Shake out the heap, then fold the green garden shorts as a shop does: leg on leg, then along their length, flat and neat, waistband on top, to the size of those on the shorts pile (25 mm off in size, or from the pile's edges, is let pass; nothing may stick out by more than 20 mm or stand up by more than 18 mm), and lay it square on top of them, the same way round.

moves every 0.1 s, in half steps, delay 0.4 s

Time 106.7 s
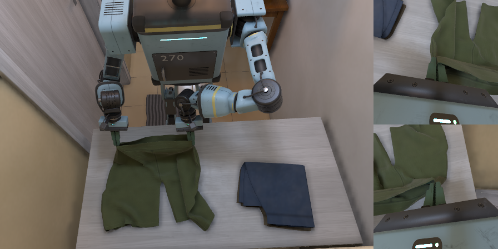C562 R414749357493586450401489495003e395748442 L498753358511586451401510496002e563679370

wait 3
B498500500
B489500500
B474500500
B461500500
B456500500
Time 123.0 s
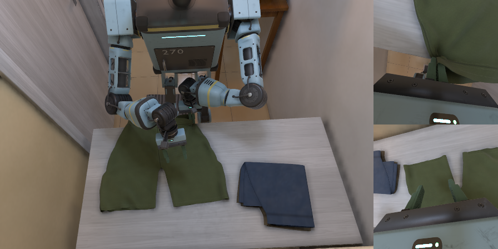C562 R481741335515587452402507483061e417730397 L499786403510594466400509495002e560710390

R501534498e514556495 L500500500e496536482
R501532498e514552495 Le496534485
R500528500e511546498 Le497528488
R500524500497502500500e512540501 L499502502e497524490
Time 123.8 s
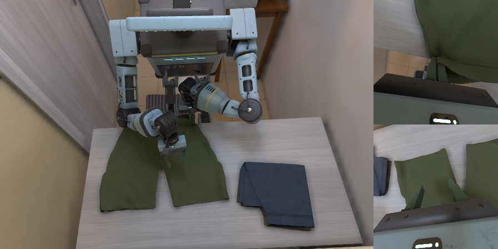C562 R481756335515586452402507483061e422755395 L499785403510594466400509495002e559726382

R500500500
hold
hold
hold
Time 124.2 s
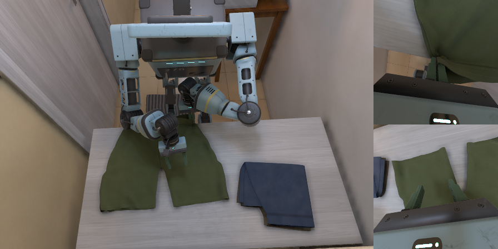C562 R481759334514586451402507484061e425761395 L499786403510593466401509495002e559730381

hold
Re472484487
Re448466473
Re443458469 L500502500
R500502500500498500500e447454470
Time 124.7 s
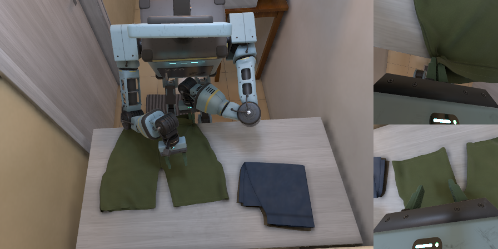C562 R481759334514586451402507484061e426762395 L499786403510593466401509495002e559730381

R502502501e451450473
Re455446473
R500500500501500498500e467456480
Re484478491
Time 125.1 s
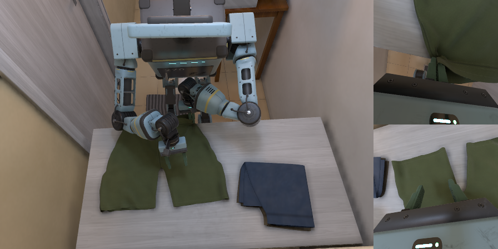C562 R481759334514586450402507484061e417756391 L499786403510593466401509495002e559730381

hold
hold
R531508489499498502497
R563514477498494503500
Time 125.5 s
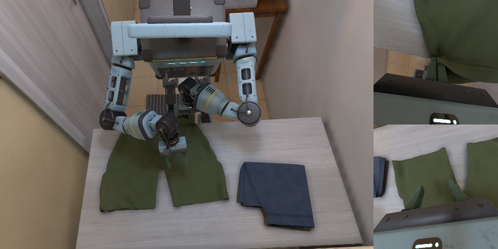C562 R481759334514586450402507484061e408745385 L499786403510593466401509495002e559730381

R575516471496494505500
R573516473496494505500
R572516474498494503500
R572516472498494503497
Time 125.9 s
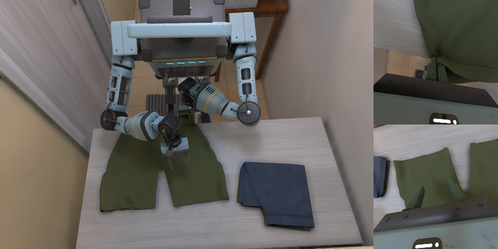C562 R486760333514586450402506482058e410744384 L499786403510593466401509495002e559730381

R572516472496494505500
R571516473496494505500e565478494
R564522476
R554526475
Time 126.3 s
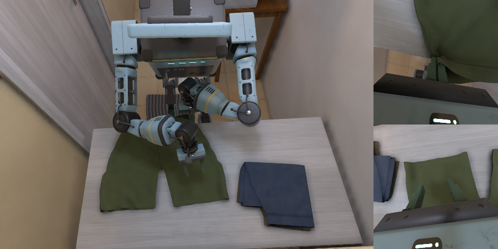C562 R501764327514585450403503478055e425743381 L499786403510593466401509495002e559730381

R551530476
R549530475
R550530477
R546528479
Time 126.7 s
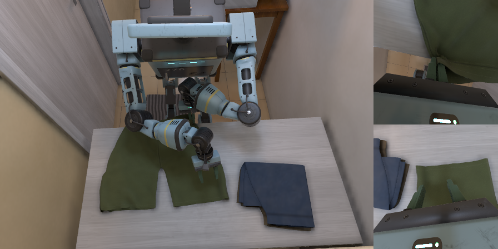C562 R516768321513585449403500475055e439739380 L499786403510593466401509495002e559730381

R527518488
R508506496
hold
R500500500
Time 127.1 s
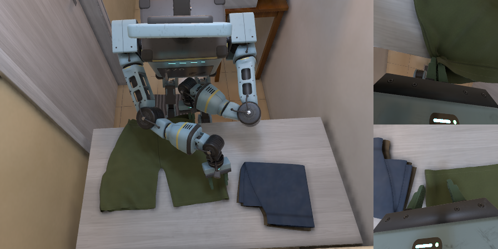C562 R527775315513585449403500475055e452736382 L499786403510593466401509495002e559730381

hold
R501504498500500500507
R506518499
R509534502
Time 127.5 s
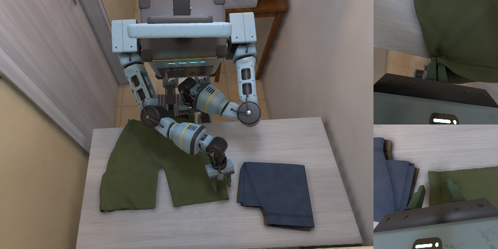C562 R529776314513585449403500475055e457735384 L499786403510593466401509495002e559730381

R506534502
R503526500
R500520500
R500520500
R500516500
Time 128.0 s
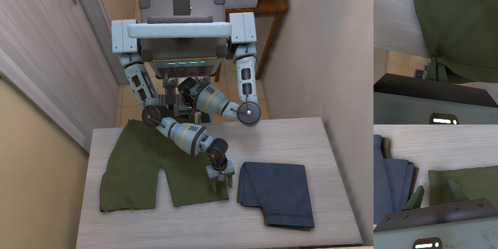C562 R530780314513585449403500475062e458736385 L499786403510593466401509495002e559730381

R502510501
hold
R500502500
hold
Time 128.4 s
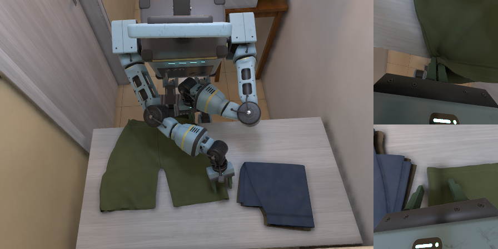C562 R530785314513585449403500475062e459738386 L499786403510593466401509495002e559730381

hold
R500504500
R500506500
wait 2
R498506499501500498492
R498504499501500498484
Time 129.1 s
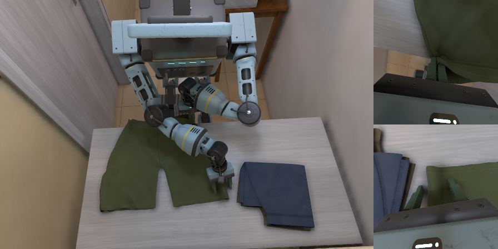C562 R530787314513585448403500475062e460738386 L499786403510593466401509495002e559730381

R497504500
R497504500500500500490
R497504500500500500490
R498504499501500498490
R498504499501500498490
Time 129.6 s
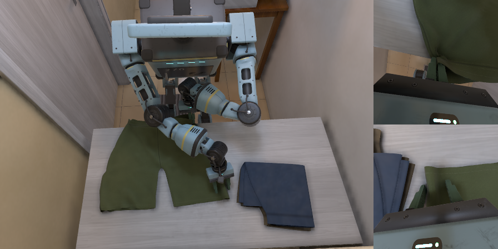C562 R530787314513585448403500475046e459738386 L499786403510593466401509495002e559730381

R497504500503500500494
R496504499
R497504498500500500491
R497504498
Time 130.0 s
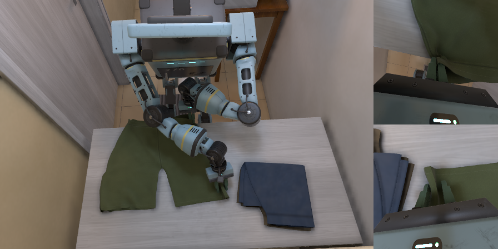C562 R530787314513584448403500474027e459739386 L499786403510593466401509495002e559730381

R497504500500500500495
R496504499
hold
R495504496
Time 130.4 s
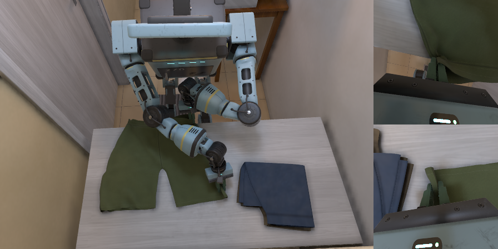C562 R529787314513585448403500474012e458739386 L499786403510593466401509495002e559730381

hold
hold
hold
hold
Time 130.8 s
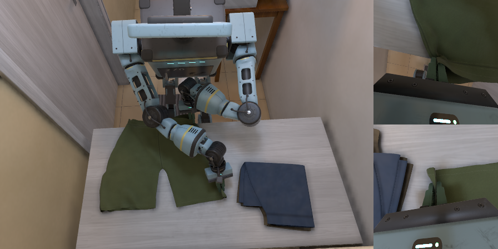C562 R529787314514584448403500474006e458739386 L499786403510593466401509495002e559730381

hold
R496484499 L498492499504512501500e500472493
R494464498503502500500e490482487 L497482500507522498500e502446484
R494454498503502500495 L496476499508526496500e502450487
R493456500502502501500 L493476500507528498500e506464492
R491460498502502501500 L493478500507528498500
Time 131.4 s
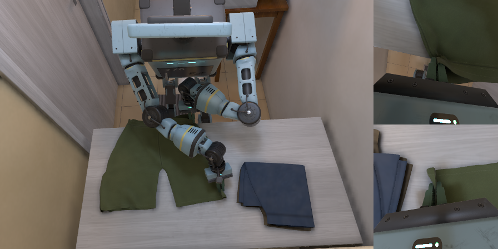C562 R528786314513585448403500474006e458739386 L499786403510594466400509496002e559730381

R491460498503502500500 L491476498505528496500
R488460499503504500500 L490476497504530498500
R484460498 L487478498504530498500
R481462498502502501500 L487478498504528498500
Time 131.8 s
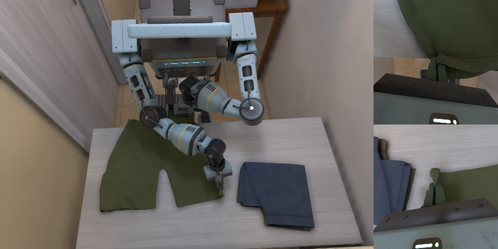C562 R527777314512585449403500476003e456736383 L498781403505595470402511517002e559720378

R480464497 L484478498504528498500
R480464497503502500500 L484480498504528498500
R478464499 L481480498504530498500
R474466498502504501500 L481480498501530498500
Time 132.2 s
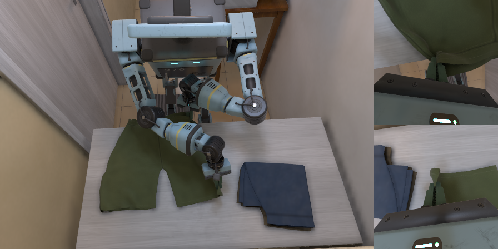C562 R524769313512586450403500477003e453733381 L496777402501596472407511536002e560715377

R472466497 L478480499501528498500
R471466498503502500500 L477480497503528500500
R468468499503502500500 L477480497503530500500
R467470497e473486489 L477482497500530500500e493496500
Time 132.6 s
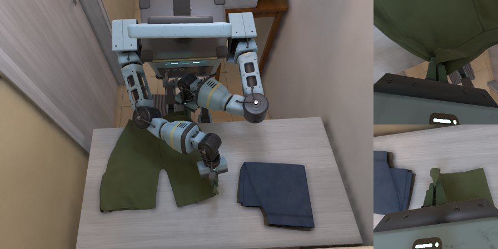C562 R519760313511587452402500479003e450730379 L492771402497597476419511558002e560710377

R465470496501502498500 L475482496500528500500
R464472495503504500500 L472484497498528499500
R462474497 L472484497496528499500
R461474495502502501500 L472484497496530499500
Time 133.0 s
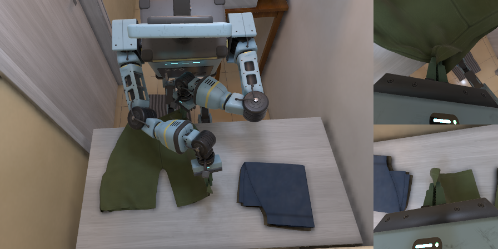C562 R513753313510588453402501480003e445728377 L487767401492597478434511574002e559707377

R461476495503502500500 L471484498496530499500
R458478496503504500500 L470486497496528499500
R457480497 L468488496494528501500
R455480496 L468488496494528501500
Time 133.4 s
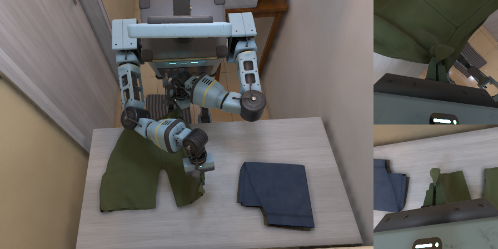C562 R504747312509588454402501482003e439726375 L481764401488597479451513586002e556705376

R455482496503502500500 L467488497496528499500
R454484495 L466490499496528499500
R456484495503504500500 L468492496494526501500
R474492498 L480494497494518501500
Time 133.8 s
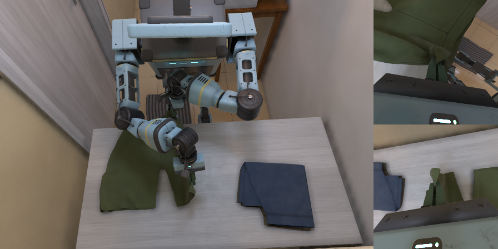C562 R496743311509589455401502484003e433725375 L475761400484596479468516593002e552703376

hold
R500500500
L502500501
hold
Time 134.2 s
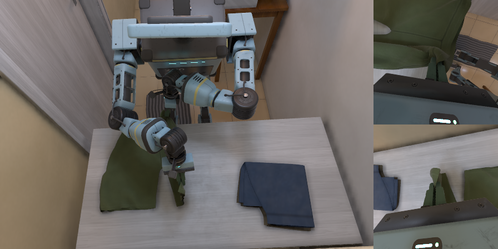C562 R486739310508590456401502486003e426725374 L467759399480596479490520597002e548701377

hold
hold
R502498501
hold
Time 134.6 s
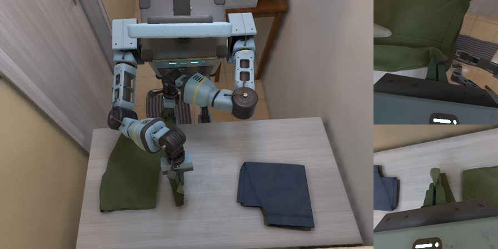C562 R485739310508590456401502486003e425725374 L467759399479595478491520597002e547701377

hold
hold
hold
hold
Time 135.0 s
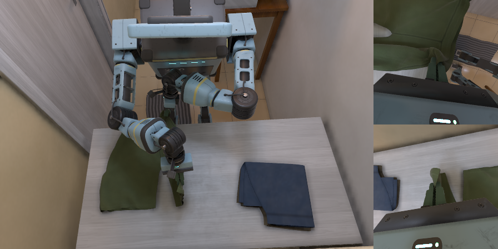C562 R485739310508590456401502486003e425725374 L467759399479595478491520597002e547701377

hold
hold
hold
hold
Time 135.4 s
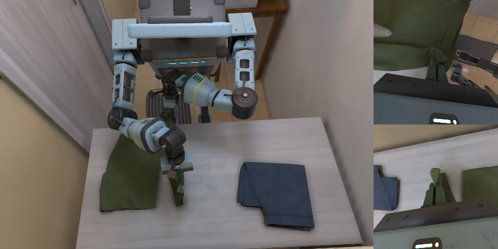C562 R486738310508590456401502486003e425724374 L467759399479595478491520597002e547701377

hold
hold
hold
hold
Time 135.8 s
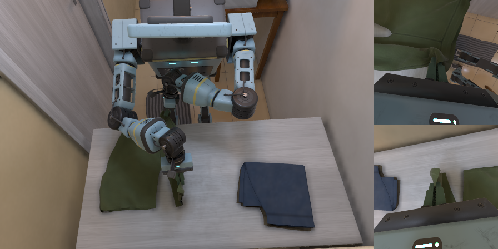C562 R486738310508590456401502486003e425724374 L467759399479595478491520597002e547701377

hold
B500498500
B500492500
B500484501
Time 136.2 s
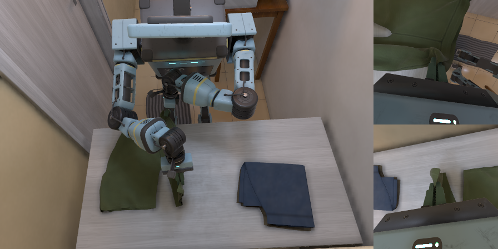C562 R486738310508590456401502486003e425724374 L467759399479595478491520597002e547701377

L496500499501500498500 B500478501
B500473501
L499500502 B499469501
B499467501
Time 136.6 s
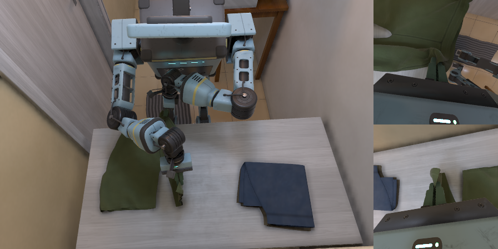C562 R485738310508590456401502486003e424724374 L466758399479595478491520597002e546701377

B500467501
B500469501
B500473501
B500478501
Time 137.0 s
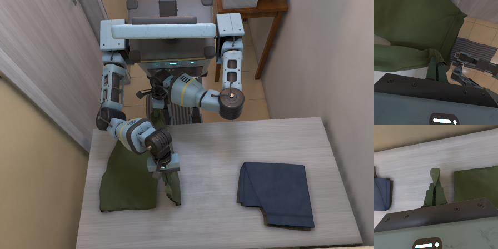C562 R472739310508590456401502486003e413724374 L453759399480596479490520598002e535701376

B499484501
B499491500
hold
hold
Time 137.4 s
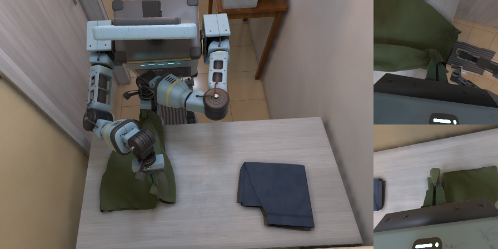C562 R459739309509590456401502485003e400724373 L440759398480596478490520597002e521701376

hold
hold
hold
hold
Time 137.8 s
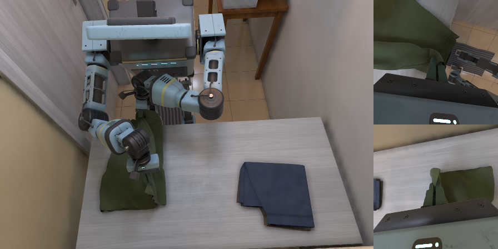C562 R456738309509590456401502485003e395725373 L436759398480596478490520597002e517701376

hold
hold
hold
R481506498503502500500 L490502500497514500500
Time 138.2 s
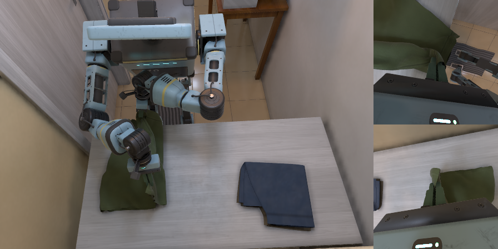C562 R456738309508590456401502485003e395724373 L436759398480596478490520597002e517701376

R462512497 L478506499493526500500
R452516494503504500500 L473508499492530501500
R454516495503504500500 L474508501492528501500
R456516495506504499500 L477510500491528498500
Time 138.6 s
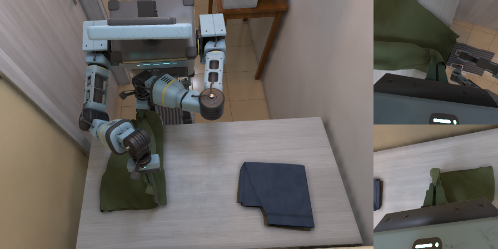C562 R456739309508590457401502485003e395724373 L436759398480595478491520598002e517701376

R458518493506504499500 L476510499491528498500
R456522495504504501500 L476510499493528500500
R456522495503504500500 L477512500492528501500
R458522496503504500500 L477512500490528500500
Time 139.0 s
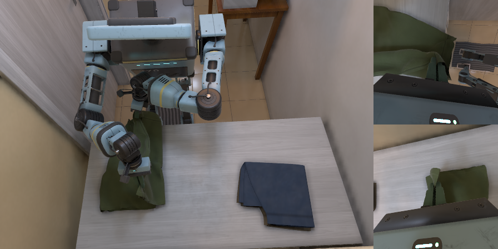C562 R446742308508591459401503488003e389727374 L431760398475594478512526596002e514701376

R458524496504504501500 L477512500490528500500
R461526495504504501500 L478514499490526500500
R459526494503504500500 L478516499490526500500
R462528494504504498500 L479516501488528499500
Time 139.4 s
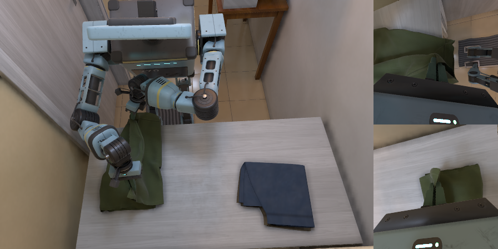C562 R436746307507592461400504491003e383730376 L426763398470593478532532589002e511702377

R464530495 L480516500490528497500
R465530496503502500500 L480516500490526497500
R465532496504504501500 L483518500489526494500
R468532496504504501500 L482518501489528494500e475490506
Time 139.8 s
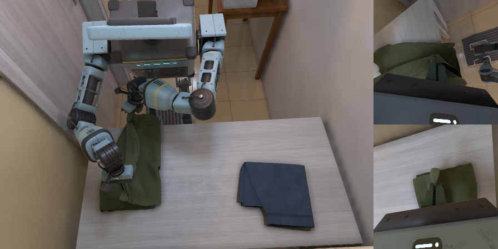C562 R427752306506593464400504494003e378733378 L421766398466591477549538578002e508702377

R465534496504504501500 L483518500489528494500
R461538495504504498500e479508511 L483520500490526493500
R458540496504506498500e479508511 L480522500489526492500
R450540497504506498500 L476522502489526492500
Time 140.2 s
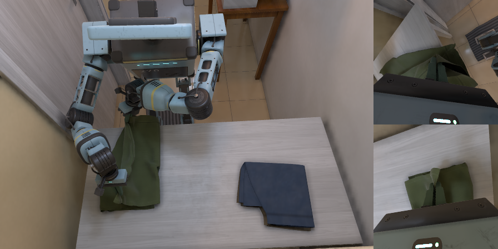C562 R421759305505594466400504496003e374735380 L417770398464591477565541563002e505702378

R495490506500498497500 L492496504504492501500 B500500500
B500500500
R492490504498500499500 B500500500
R491488506
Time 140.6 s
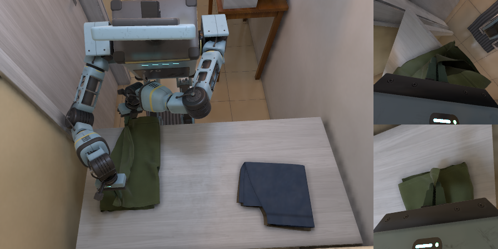C562 R418766303505595469400504497003e371737381 L415774397464590477578543546002e501701379

hold
R487506498e503506502
Re512514504
R493506500501500498500e516520505
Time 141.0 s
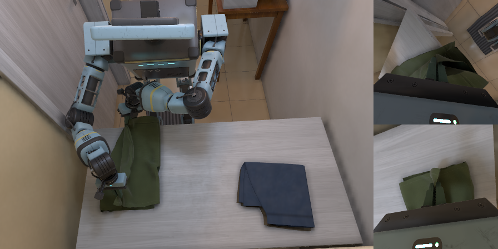C562 R420764304506594468400505496003e372737381 L416773397464591478575542552002e502701379

Re513516502
hold
R502498501
hold
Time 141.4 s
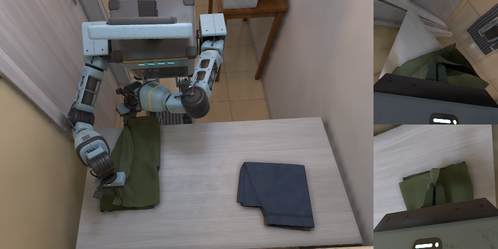C562 R418765305506594468400505496003e373738382 L414773397464591478575542551002e501701379

L500500500
hold
hold
hold
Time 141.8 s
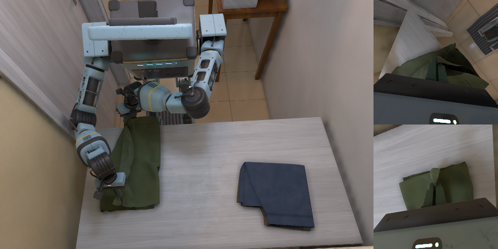C562 R419764304506594468400505496003e375740382 L415773397464591478575542552002e502701379

R491512498504500505500 L496506502495508496500
R481524498506500512500 L492514501492518494500
R478530499509502514500 L490518500491522496500
R478530499509502514500 L493516500491520496500
